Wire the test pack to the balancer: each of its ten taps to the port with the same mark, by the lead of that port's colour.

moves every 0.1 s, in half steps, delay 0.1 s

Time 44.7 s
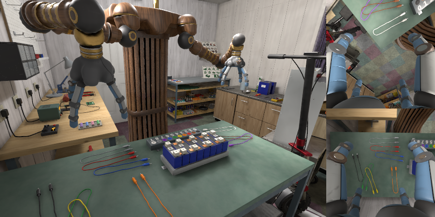C519 R443543386484594531594524475195t500390679i609500679m500609679r391500679e374467431 L626547542500600500418500442195t500610679i610500679m500390679r390500679e633519637

L497510516500500504500
L495514518
L495516520500500504500
L493518522500502506500
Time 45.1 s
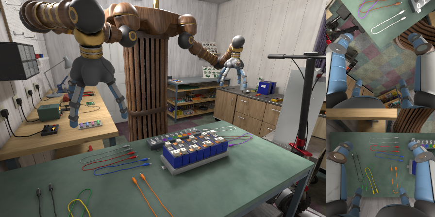C519 R443543386484594531594524475195t500390679i609500679m500609679r391500679e374467431 L626550545497600500418498442195t500610679i610500679m500390679r390500679e630521641

L491522526500502506500
L491524528500500506500
L489526529500500508500
L485528531498502510500
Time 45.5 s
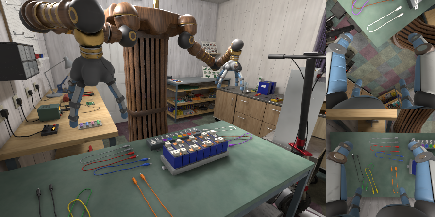C519 R443543386484594531594524475195t500390679i609500679m500609679r391500679e374467431 L624555551492600500418494443195t500610679i610500679m500390679r390500679e625524646

L483530531498502510500
L481530531498502510500
L479530531496502510500
L477532531496500510500
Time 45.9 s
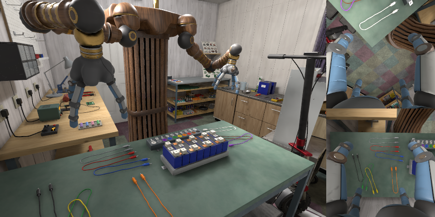C519 R443543386484594531594524475195t500390679i609500679m500609679r391500679e374467431 L619562557484599499418486445195t500610679i610500679m500390679r390500679e616530653

L473532531494500510500
L471532529494502510500
L469532525494502510500
L469530523492502510500
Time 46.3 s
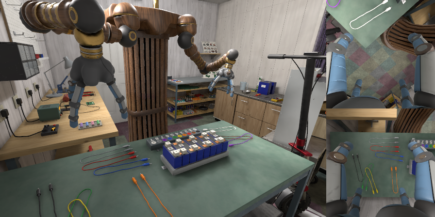C519 R443543386484594531594524475195t500390679i609500679m500609679r391500679e374467430 L613570563477597495419478446195t500610679i610500679m500390679r390500679e603535660

L467530522490502510500e437532521
L465528518488502511500e433536515
L463526514488502511500e435534513
L463526512488502511500e434530509
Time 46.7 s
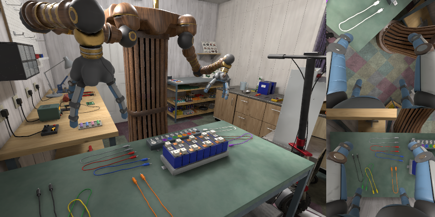C519 R443543386484594531594524475195t500390679i609500679m500609679r391500679e374467430 L605576566469594488420467450195t500610679i610500679m500390679r390500679e588542665

L462524508486502509500e432530505
L464522504486502507500e432530501
L466520500486502507500e434530497
L466518496484502507500e436530493
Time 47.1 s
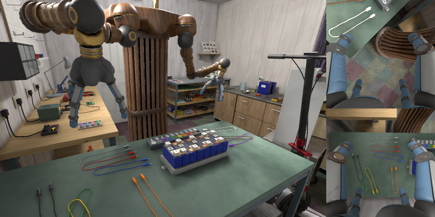C519 R443543386484594531594524475195t500390679i609500679m500609679r391500679e374467430 L597582566463591478421458455195t500610679i610500679m500390679r390500679e572549666

L468516492482502507500e436530491
L469512489482502505500e437528487
L473510487482500503500e437528483
L475508485482500501500e441526479
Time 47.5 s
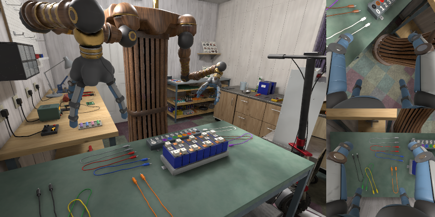C519 R443543386484594531594524475195t500390679i609500679m500609679r391500679e374467430 L589585563460585467423449462195t500610679i610500679m500390679r390500679e557555664

L477504483482502501500e445526477
L481502481482502501500e449524474
L485502479484500499500e453524474
L487500479484500499500e455524472
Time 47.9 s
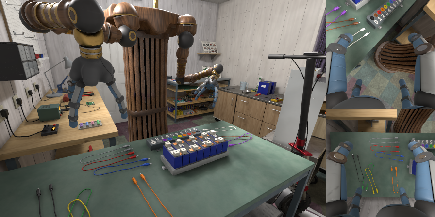C519 R443543386484594531594524475195t500390679i609500679m500609679r391500679e374467430 L585586558460580456422445471195t500610679i610500679m500390679r390500679e544561659

L489498478484500497500e457522470
L493498478484500497500e461520472
L495496480484500497500e465520472
L497494480486500497500e467520472
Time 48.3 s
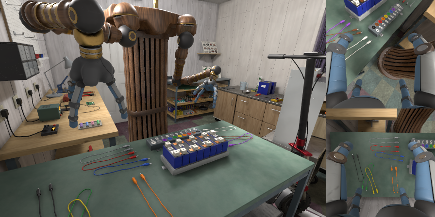C519 R443543386484594531594524475195t500390679i609500679m500609679r391500679e374467430 L583585552462575446421444478195t500610679i610500679m500390679r390500679e534566653

L499494480486500495500e471516471
L501494482486500495500e473514473
L501492484488500495500e477514473
L501492484490500494500e481512475
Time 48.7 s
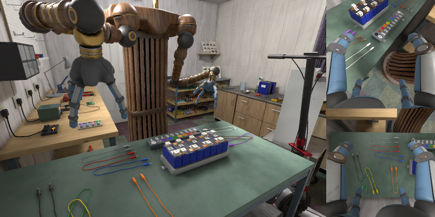C519 R443543386484594531594524475195t500390679i609500679m500609679r391500679e374467430 L583584547465571439418445483195t500610679i610500679m500390679r390500679e528569647

L503494486490500496500e483512479
L504494490492500496500e485510479
L504494492492498496500e487510481
L504494492494498496500e489508484
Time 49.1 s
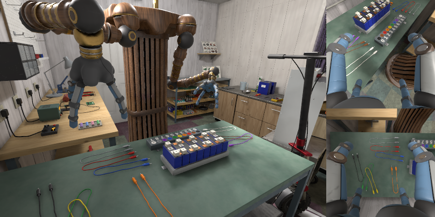C519 R443543386484594531594524475195t500390679i609500679m500609679r391500679e374467430 L583582543468568434416447487195t500610679i610500679m500390679r390500679e524571641

L504496494494500496500e493506486
L504496496e496504490
L502496498498500498500e498504492
L502498500498500498500
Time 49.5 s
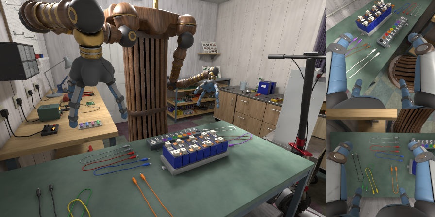C519 R443543386484594531594524475195t500390679i609500679m500609679r391500679e374467430 L584581541469566431415449488195t500610679i610500679m500390679r390500679e522573639

hold
hold
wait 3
L500498506
hold
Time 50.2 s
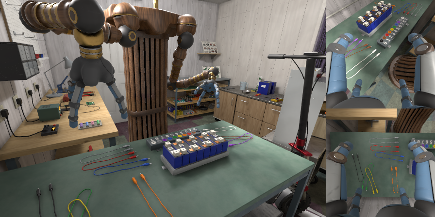C519 R443543386484594531594524475195t500390679i609500679m500609679r391500679e374467430 L584581541470566431415449489195t500610679i610500679m500390679r390500679e522573638

hold
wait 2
L500500500
L500500496498500500500
L500498492496502500500
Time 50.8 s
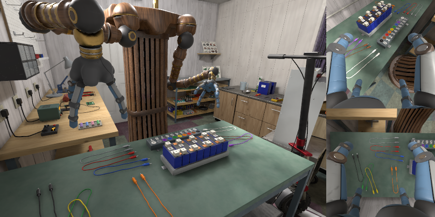C519 R443543386484594531594524475195t500390679i609500679m500609679r391500679e374467430 L584581541470566431415449489195t500610679i610500679m500390679r390500679e521573638

L498496490496502502500
L497496486494504502500e505510484
L495496480494504500500e505512480
L495496476494504500500e505512480
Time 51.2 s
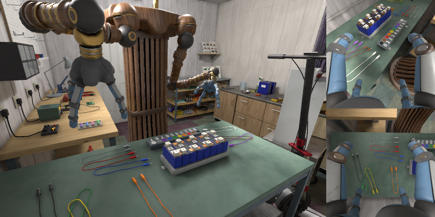C519 R443543386484594531594524475195t500390679i609500679m500609679r391500679e374467430 L584580538468563429415448492195t500610679i610500679m500390679r390500679e522574636

L493494472492506502500e507512478
L493492470490506502500e509512476
L492490466490506502500e511514473
L492488462488508503500e513514469
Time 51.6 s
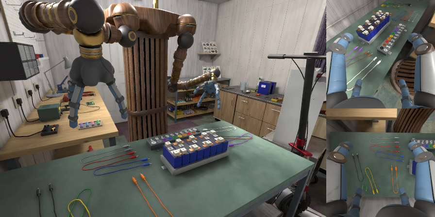C519 R443543386484594531594524475195t500390679i609500679m500609679r391500679e374467430 L582579531464559427415447499195t500610679i610500679m500390679r390500679e524577632

L490486460488508503500e512514467
L488484457488508503500e514516465
L486482455486510501500e516516463
L488480451484512501500e516516459
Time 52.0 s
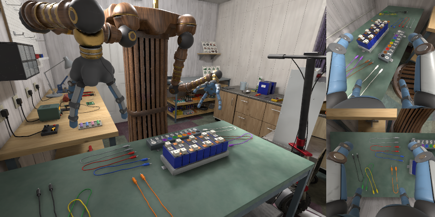C519 R443543386484594531594524475195t500390679i609500679m500609679r391500679e374467430 L580576522459552425416446508195t500610679i610500679m500390679r390500679e527580625

L486478449484512503500e518514457
L483476447484512503500e520514455
L481472445484512501500e520516453
L479470445484514501500e522514451
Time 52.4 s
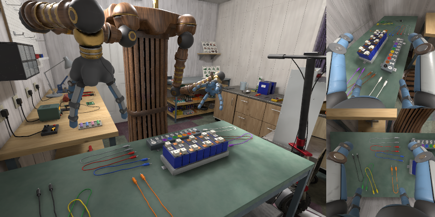C519 R443543386484594531594524475195t500390679i609500679m500609679r391500679e374467430 L576571509451542424418447523195t500610679i610500679m500390679r390500679e531583615

L479466445484514501500e524512449
L477464443482514501500e526512447
L475462441482516499500e527510445
L473458441482518499500e529508441
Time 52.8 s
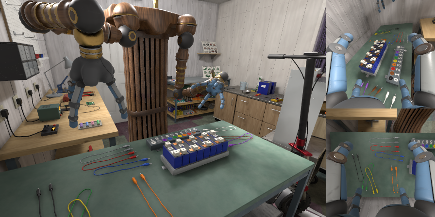C519 R443543386484594531594524475195t500390679i609500679m500609679r391500679e374467430 L571563496443533425422451538195t500610679i610500679m500390679r390500679e536586604

L471456443482518499500e529506441
L471454445482518499500e529504441
L469452445482518497500e531502438
L466450448482518497500
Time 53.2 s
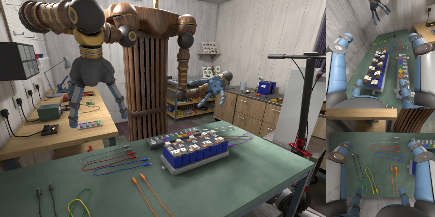C519 R443543386484594531594524475195t500390679i609500679m500609679r391500679e374467430 L565553482433524430428458555195t500610679i610500679m500390679r390500679e543587591

L464448450482520497500
L462448452482520495500
L460448454482520495500
L458448456484522495500e539488434
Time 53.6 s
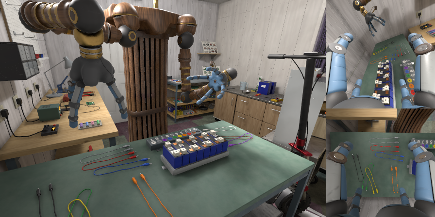C519 R443543386484594531594524475195t500390679i609500679m500609679r391500679e374467430 L557542470423518438436469570195t500610679i610500679m500390679r390500679e551587577

L458448460484522493500e545486436
L458450464484520491500e543482438
L454452466486522491500e541478436
L453452470486522491500e541474436
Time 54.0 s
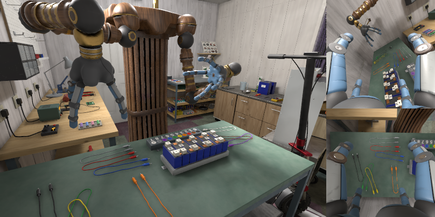C519 R443543386484594531594524475195t500390679i609500679m500609679r391500679e374467431 L547531460415516450448482583195t500610679i610500679m500390679r390500679e561584563

L455456472486522491500e543474438
L455458476487522489500e543470438
L453462478489522488500e543466440
L453466482489520486500e543464444
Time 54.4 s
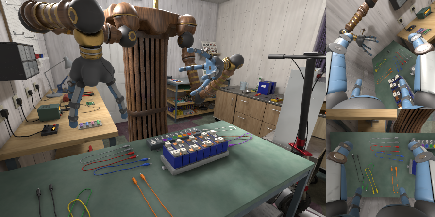C519 R443543386484594531594524475195t500390679i609500679m500609679r391500679e374467431 L536521453409520465463494593195t500610679i610500679m500390679r390500679e570578550

L455470486489520486500e544462446
L457474488489520484500e542458446
L457480490491520484500e542454448
L460484492493520484500e542452450
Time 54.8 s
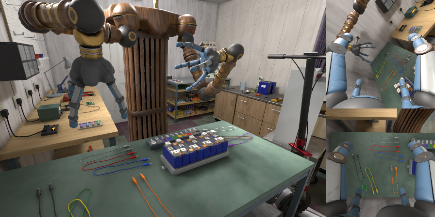C519 R443543386484594531594524475195t500390679i609500679m500609679r391500679e374467431 L526515449407528478479505598195t500610679i610500679m500390679r390500679e580569538

L462488494493520484500e542450452
L466494496493518482500e540448454
L470498497495518482500e540446456
L474502499497516482500e538444458
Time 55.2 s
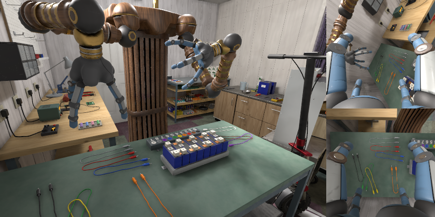C519 R443543386484594531594524475195t500390679i609500679m500609679r391500679e374467431 L517514447409540491495511599195t500610679i610500679m500390679r390500679e590558528

L478506499497516480500e536442460
L480510499497516480500e536440462
L486514499499514480500e534440466
L492516498499512480500e533440468
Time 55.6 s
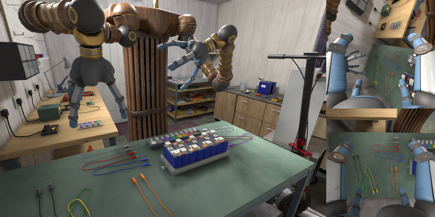C519 R443543386484594531594524475195t500390679i609500679m500609679r391500679e374467431 L512516446415553502510512599195t500610679i610500679m500390679r390500679e598546520

L496518498499512480500e531440471
L500520500501512480500e529440473
L504522500501510480500e529438477
L508524500501508480500e527438479
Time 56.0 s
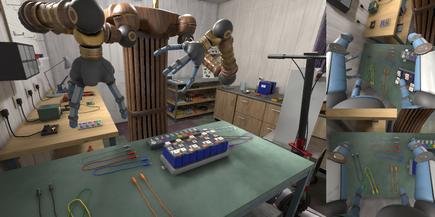C519 R443543386484594531594524475195t500390679i609500679m500609679r391500679e374467431 L511521445425565511522509597195t500610679i610500679m500390679r390500679e605533514

L514524499501508480500e525440481
L518524501501508480500e521440481
L522524501501508482500e519440483
L524522501501508482500e519442487
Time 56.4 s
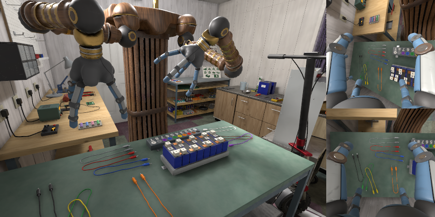C519 R443543386484594531594524475195t500390679i609500679m500609679r391500679e374467431 L514527445437576516529504596195t500610679i610500679m500390679r390500679e612520510

L528522501503506482500e517442487
L530522501503504482500e513444487
L532520501501504482500e514444489
L534518500501504482500e510450490
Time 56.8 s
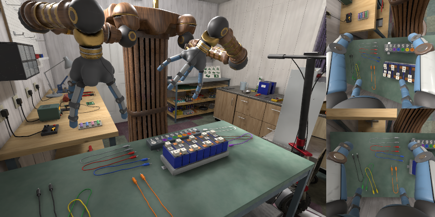C519 R443543386484594531594524475195t500390679i609500679m500609679r391500679e374467431 L520533444448583521534497594195t500610679i610500679m500390679r390500679e616508509

L536518500503504484500e510448492
L536516502503502484500e508448492
L538514500501502484500e506456494
L538512502501502486500e506458496
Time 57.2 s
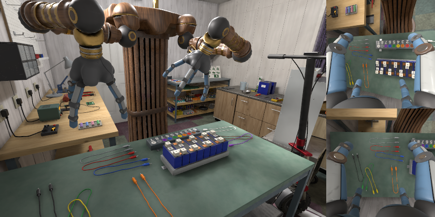C519 R443543386484594531594524475195t500390679i609500679m500609679r391500679e374467431 L528537444460588525535490593195t500610679i610500679m500390679r390500679e619497508

L538510502503502488500e506460498
L536510502503500488500e502458494
L536510500501500488500e502464496
L536506500501500488500e502468498
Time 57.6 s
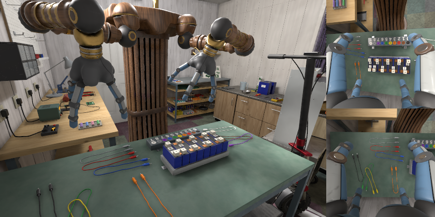C519 R443543386484594531594524475195t500390679i609500679m500609679r391500679e374467431 L537541444469591527535484592195t500610679i610500679m500390679r390500679e622487508

L534504502502500490500e500468496
L530504505502500490500e500472498
L530502503502500492500e498476496
L528502503502500492500e496476494
